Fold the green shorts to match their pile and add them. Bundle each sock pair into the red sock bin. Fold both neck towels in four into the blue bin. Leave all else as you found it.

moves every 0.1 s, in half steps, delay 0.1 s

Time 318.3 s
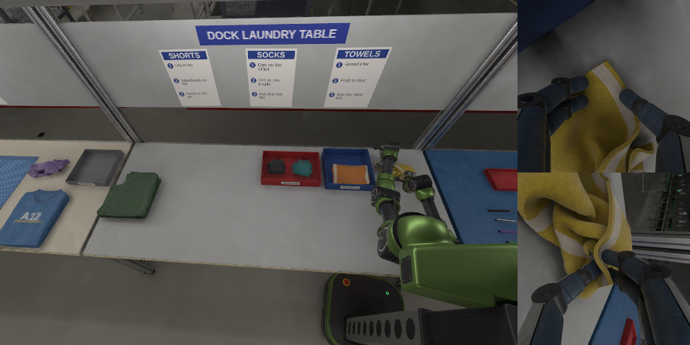C556 R709798437536547581519412543000t500491646i512506647m488506648e709775317 L682808467500600500562500579033t500526646i512476647m488476646e639747373

Lm500499501
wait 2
Lt500495500i500505500m500504500
Lm500505500
Lt500495500i500505500m500505500
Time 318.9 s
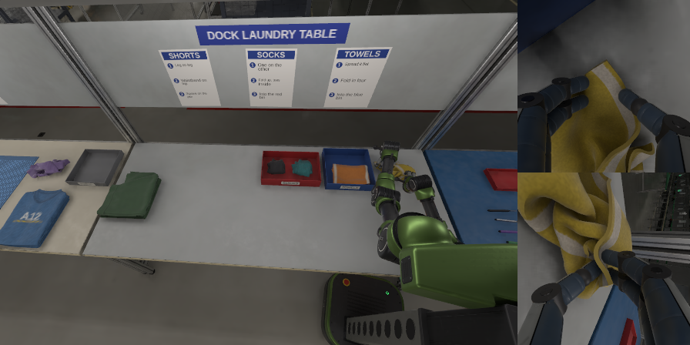C556 R709798437536547581519412543000t500491646i512506647m488506648e709775317 L682808467500600500562500579027t500523646i512478647m488478646e639747373

L500504498t500495500i500505500m500505500
Lt500495500i500505500m500504500
Lt500495500i500505500m500504500
Lt500495500i500505500m500504501
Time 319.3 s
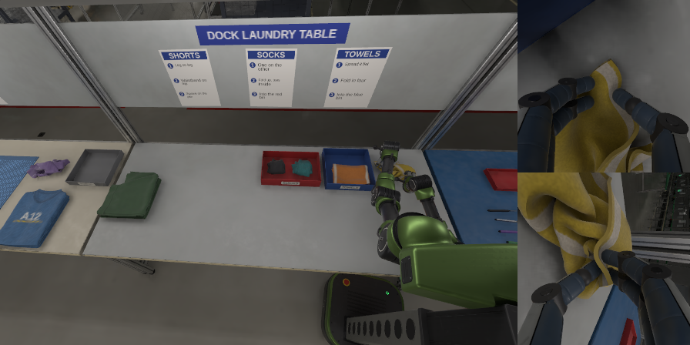C556 R709798437536547581519412543000t500491646i512506647m488506648e709775317 L682808467500600500562500579018t500518646i512483647m488483646e639746373

Lt500495500i500505500
L499504496t500495500i500505500m500504501
Lt500495500i500505500m500505500
Lt500495500i500505500m500505500
